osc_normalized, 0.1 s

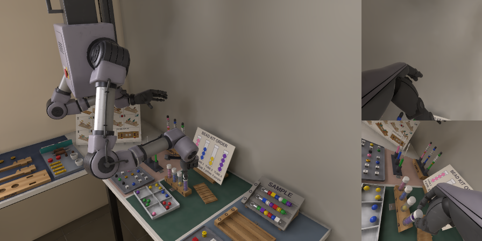R 293 -264 867, 0 0 -100, 57 82 0, 7, tips 14 31 124, 22 61 125, 5 44 63, -12 43 56, -28 40 51. L 344 107 1104, 40 -89 -22, -88 -30 -37, 96, tips 15 12 123, 26 -105 124, 5 -106 125, -16 -106 121, -40 -102 103. Base. Camera -181 -1091 1560, 44 80 -41, 87 -49 -3

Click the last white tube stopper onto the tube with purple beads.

[-0.001, 0.004, -0.011, 0.000, 0.000, 0.000, 1.00, 0.000, 0.000, 0.000, 0.000, 0.000, 0.000, 0.000, 0.006, -0.007, 0.000, 0.000, 0.000, 0.000, 0.000, 0.000, 0.000, 0.000, 0.000, 0.000, 0.000, 0.000, -1.00, 0.000, 0.000, 0.000, 0.000, 0.000, 0.000, 0.000, 0.000, 0.000, 0.000, 0.000, 0.000, 0.000, 0.000, 0.000, 0.000, 0.000, 0.000]
